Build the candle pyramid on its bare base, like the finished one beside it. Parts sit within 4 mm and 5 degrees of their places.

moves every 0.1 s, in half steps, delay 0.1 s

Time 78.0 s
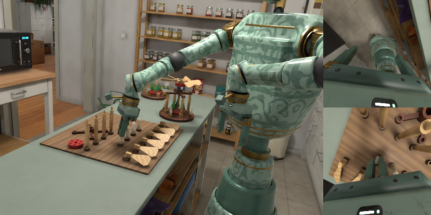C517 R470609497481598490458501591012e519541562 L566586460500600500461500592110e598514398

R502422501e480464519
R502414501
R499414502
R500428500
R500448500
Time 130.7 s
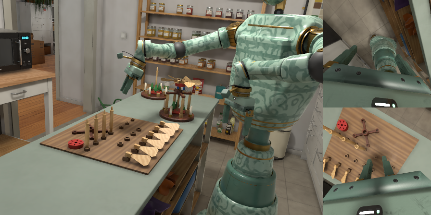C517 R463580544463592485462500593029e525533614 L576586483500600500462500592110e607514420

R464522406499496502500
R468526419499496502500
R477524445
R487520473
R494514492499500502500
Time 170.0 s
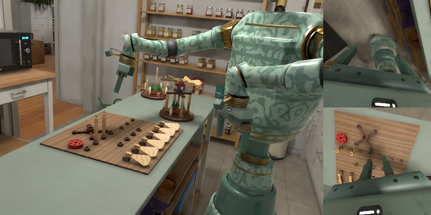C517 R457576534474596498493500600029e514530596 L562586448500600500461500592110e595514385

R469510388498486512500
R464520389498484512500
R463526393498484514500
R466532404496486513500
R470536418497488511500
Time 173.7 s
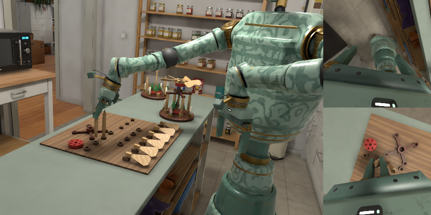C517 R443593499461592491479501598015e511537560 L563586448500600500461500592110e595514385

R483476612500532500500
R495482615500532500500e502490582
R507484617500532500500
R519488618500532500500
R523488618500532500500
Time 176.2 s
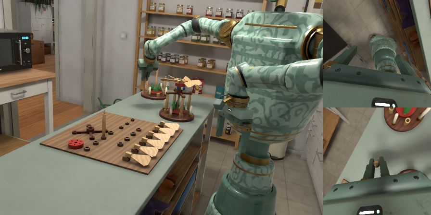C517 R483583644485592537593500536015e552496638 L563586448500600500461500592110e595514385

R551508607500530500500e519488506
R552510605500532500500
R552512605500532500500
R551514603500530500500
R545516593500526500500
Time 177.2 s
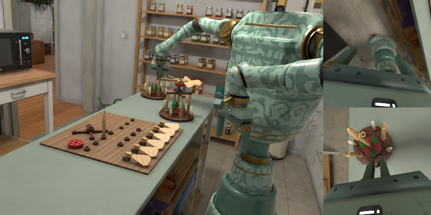C517 R505591690503592540600501491015e554497639 L563586448500600500461500592110e595514385

R502500499502500499500
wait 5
R502500501
hold
hold
hold
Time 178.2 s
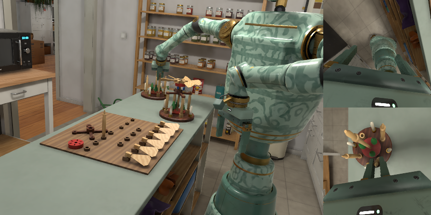C517 R506592690504591541600500490015e554497639 L563586448500600500461500592110e595514385

R500502500498500499500
R498504501
R497506503498500499500
R499508502
R499510502
R500510500
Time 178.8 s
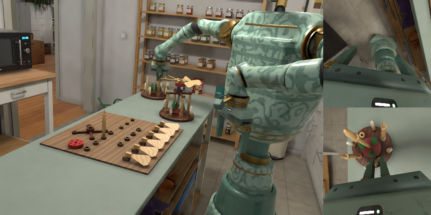C517 R505593691504592539600500490015e553499639 L562586448500600500461500592110e595514385

R500510500
R502510501
R500510500
R500510500
R500510500
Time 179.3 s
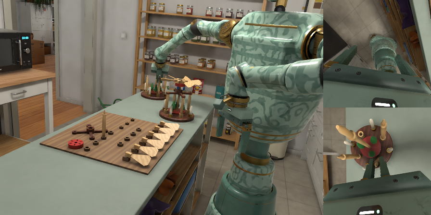C517 R505596691504592539600500490015e552501638 L563586448500600500461500592110e595514385

R500510500
R500510500
R500508500
R500506500
hold
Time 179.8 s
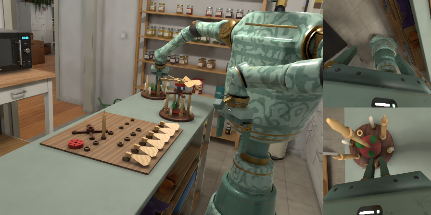C517 R505599691504592539600500490015e551503638 L563586448500600500461500592110e595514385

hold
hold
R500500500499500502508
hold
hold
hold
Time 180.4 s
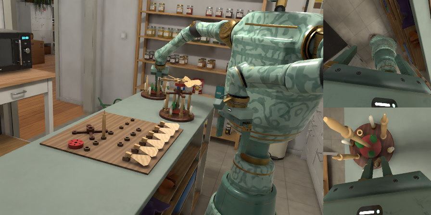C517 R505599691504592539600500490023e551503638 L563586448500600500461500592110e595514385

R502492499
R502480499
R502460501
R500442500
R497438495
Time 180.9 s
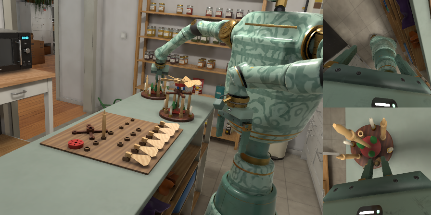C517 R505595691503592539600500490023e552500638 L562586448500600500461500592110e595514385

R495450488498496499500
R484466470498490499500
R470484445498484499500
R459500421498476499500
R451512406496472499500
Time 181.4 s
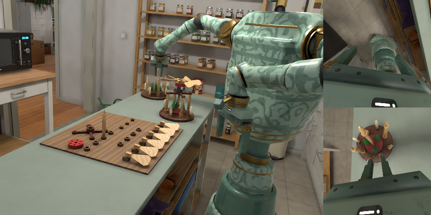C517 R502584685501592539600500497023e556492639 L563586448500600500461500592110e595514385

R448518401496470499500
R448522397496470499500
R450520395496468501500
R452518394496468501500
R457514393496470499500
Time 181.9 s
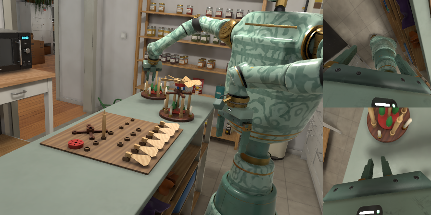C517 R489588659492593535597500524023e553495638 L562586448500600500461500592110e595514385

R457512391494470498500
R460508390494470498500
R462506390496468499500
R464504389496468499503
R464504389496470499500
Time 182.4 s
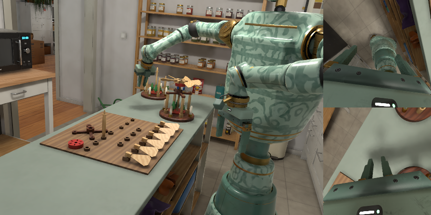C517 R478591631484595528587500550023e547504636 L562586448500600500461500592110e595514385

R467502388497470497500
R467500388499470498500
R467498386498470499500e457544464
R469498386496470499500
R469496386497470497503
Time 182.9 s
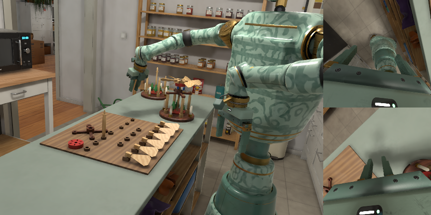C517 R469592601479595521570500571026e538517629 L562586448500600500461500592110e595514385

R473496388497470497500
R471494387499470498500
R473492388499470498500
R474492386499468498500
R476490386499470498500
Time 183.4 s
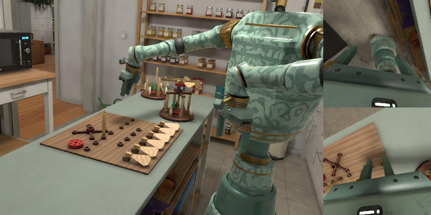C517 R461590572477596513548500588029e525527615 L563586448500600500461500592110e595514385

R477488389499470498500
R478484387499470498500
R478482387499470498500
R480480385499470498500
R484480387499470498500
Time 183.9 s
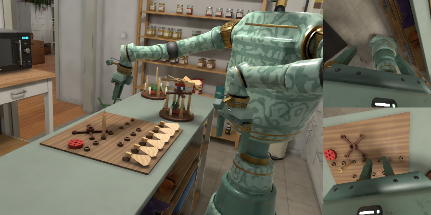C517 R455587542477597506523500597029e515532595 L562586448500600500461500592110e595514385

R484482387499470498500
R485490395499472498500
R488502409499476498500
R491514433498482499500
R495520461500490500500
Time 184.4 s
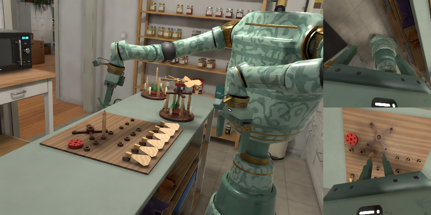C517 R451584515480598499497500600029e509532571 L562586448500600500461500592110e595514385

R498518485500496500500
R499510498
hold
hold
hold
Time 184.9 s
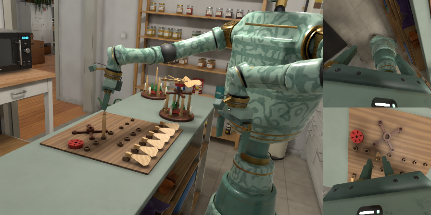C517 R450588509480598498492500600029e509533564 L562586448500600500461500592110e595514385

R502506501499500502500
R500516500
R499530502
R500538500498500501500
R502542501
R499538502
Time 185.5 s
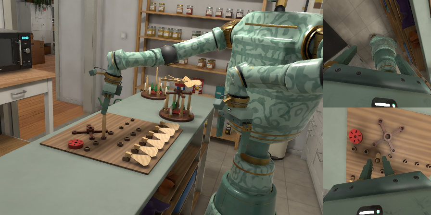C517 R450593509479598498492501600029e510535564 L562586448500600500461500592110e595514385

R499532502
R500524500
R502512499
R502504501
hold
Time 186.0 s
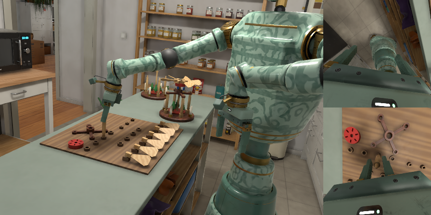C517 R450601509479598497492501600029e511538563 L562586448500600500461500592110e595514385

hold
R500500500500500500483
hold
hold
hold
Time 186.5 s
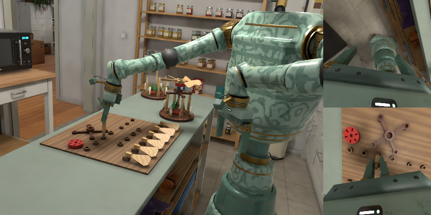C517 R450601509479598497492501600015e511538563 L562586448500600500461500592110e595514385

R502496501
R502488501
R500478500
R500466500
R500454500
R502442501e488472513
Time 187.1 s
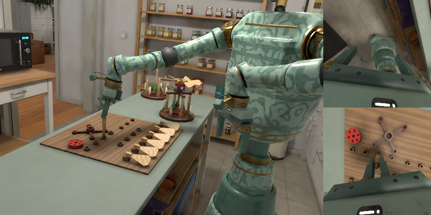C517 R450596509479598497492501600015e511537564 L562586448500600500461500592110e595514385

R501438502
R502450501
R500468500
R500482500
hold
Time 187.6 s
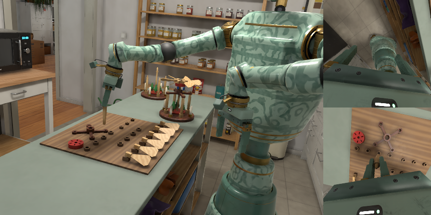C517 R450584509479598497492501600015e508531566 L563586448500600500461500592110e595514385

hold
hold
B499499500
B496496500
B491491500
B486486500
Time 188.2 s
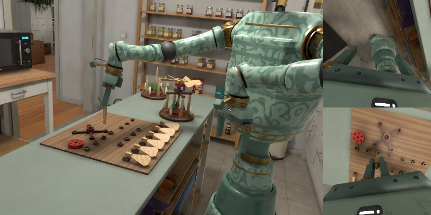C517 R450584510479598497492501600015e509531567 L563587449500600500461500592110e595514386

B482481500
B478477500
B474473500
B471469500
B468466500
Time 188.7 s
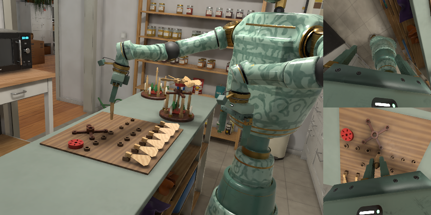C517 R456584525479598497492501600015e514531580 L568587464500600500461500592110e600514399

B465464500
B463462500
B462460500
B462460500
B462460500
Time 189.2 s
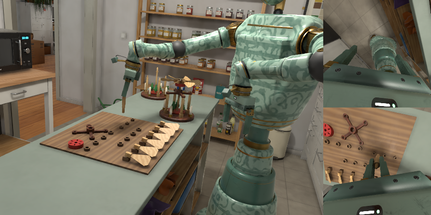C517 R465584551479598497492501600015e523531605 L578586489500600500461500592110e609514424

B462461500
B463462500
B464463500
B467465500
B470469500
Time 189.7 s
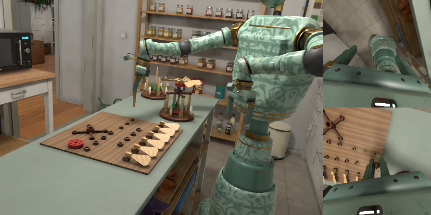C517 R475584577479598497492501600015e533531631 L588586515500600500461500592110e619514450

B473473500
B477476500
B481480500
B486485500
B490490500
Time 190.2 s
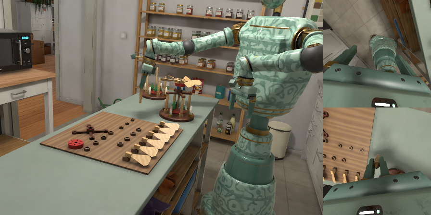C517 R482584594479598497492501600015e540531649 L594586532500600500461500592110e626514468

B495494500
hold
hold
hold
hold
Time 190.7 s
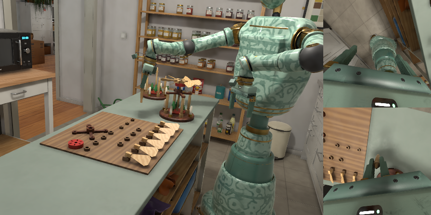C517 R482584596479598497492501600015e541531653 L595586535500600500461500592110e627514472

hold
R502488509
R504478520500498500500
R507470546500494500500
R511468574500490500500
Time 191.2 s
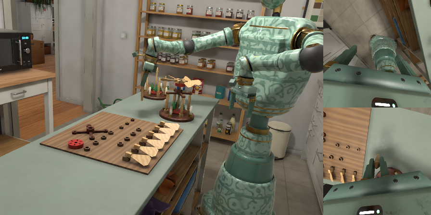C517 R483581599479598497491501600015e541530655 L595587534500600500461500592110e627514472

R515468596500488500500
R518470608501488498500
R516472613501488498500
R514474613501488498500
R512472614500488500500
